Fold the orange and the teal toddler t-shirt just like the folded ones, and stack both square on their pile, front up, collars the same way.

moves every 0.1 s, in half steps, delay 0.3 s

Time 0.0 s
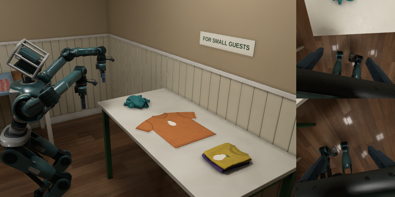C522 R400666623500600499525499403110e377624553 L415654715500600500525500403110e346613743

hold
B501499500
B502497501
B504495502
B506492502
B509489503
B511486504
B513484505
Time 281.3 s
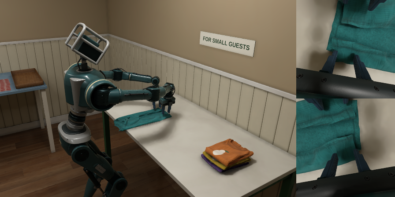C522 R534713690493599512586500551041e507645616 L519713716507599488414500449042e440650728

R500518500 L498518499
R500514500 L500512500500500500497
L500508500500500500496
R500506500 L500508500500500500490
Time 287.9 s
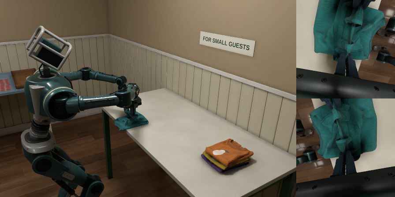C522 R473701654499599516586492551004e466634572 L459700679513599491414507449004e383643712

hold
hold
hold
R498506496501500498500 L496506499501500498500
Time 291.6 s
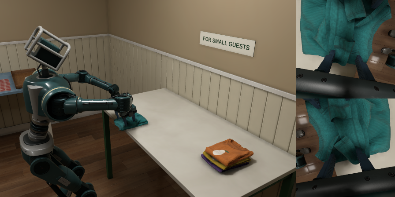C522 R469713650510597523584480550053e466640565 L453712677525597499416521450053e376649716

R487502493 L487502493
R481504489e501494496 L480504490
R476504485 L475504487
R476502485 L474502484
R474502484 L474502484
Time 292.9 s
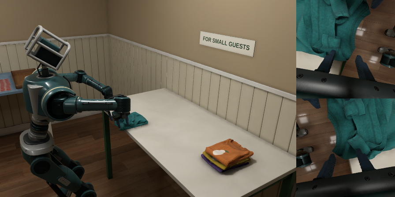C522 R458714644510597522584479550053e467638561 L442713670525597499416521451053e371649718

hold
R493490503502500504505 L500490493496500502505
R488478503501500508516 L498478486492500504517
R488470503499498514500 L498470486488502506500
R495468506497498518533 L502468494486502509520
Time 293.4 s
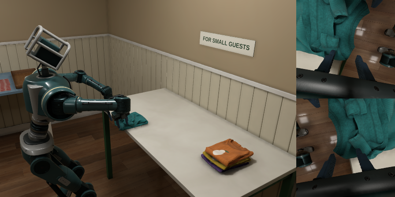C522 R458714643510597522584480550053e467638561 L442713670525597499416521450053e371649718

R512472511494500518500 L515472506487500515500
R527476517493500517540 L527478514490500517520
R534486522491500516535 L534486517490500517500
R535496523491500516535e495502538 L536496521489500515513e531494481
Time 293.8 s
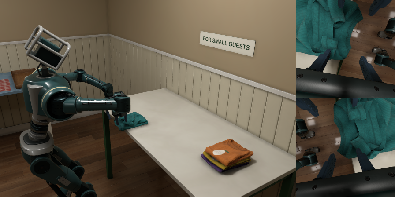C522 R456709644501598522585488551055e467637560 L441707668520597490414513450079e371648719

R535504523491500516500 L536504521491500513500
R533510519492500514519 L533512519493500513500
R521520512495500511500 L522520514495500511500
R511530505495500506500 L510530507497500508500
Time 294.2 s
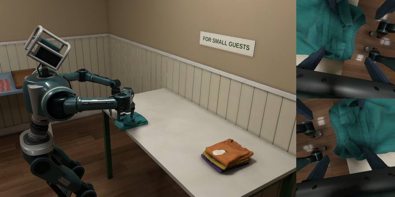C522 R462705649488598515586502551091e466637566 L448704672508598482414498449107e377646715

R504532501498500503500 L503532502496500505500
R502530501498500503500 L502528501498500503500
R502518501 L500516500
L500506500
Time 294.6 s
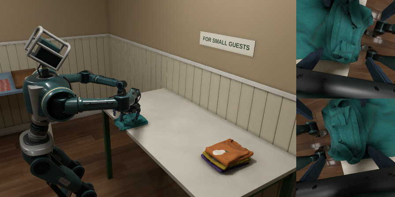C522 R467708651480597511585512551110e464641573 L453707675500598478414489450108e383648710

hold
hold
hold
R494498495 L492498497
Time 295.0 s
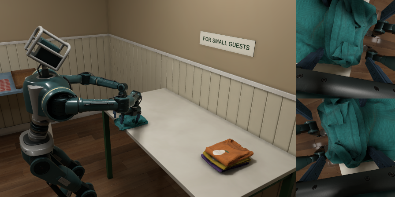C522 R468713652478597509585514550110e464644575 L454712675498597476414486450108e383651709

R487496491 L486496492
R479496488 L479496488
R473496486 L476496485
R472496485e505488479 L472498485
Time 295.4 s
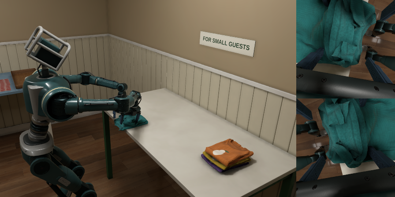C522 R467713651478597510585514550110e464644574 L453712674498597477414486450108e383651710

R473498483 L472498485e485494514
R473498483 L471498482
R473498483 L473498483
R472498485 L472500485
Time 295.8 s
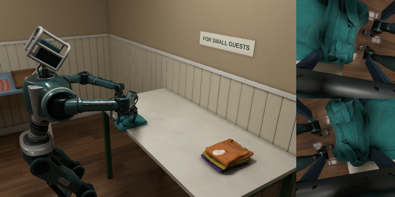C522 R461712648478597510585514550110e465642570 L447712671498597477414486450108e380651712

R473500483 L473498486
R478500486 L478498486
R483498490 L483500490
hold
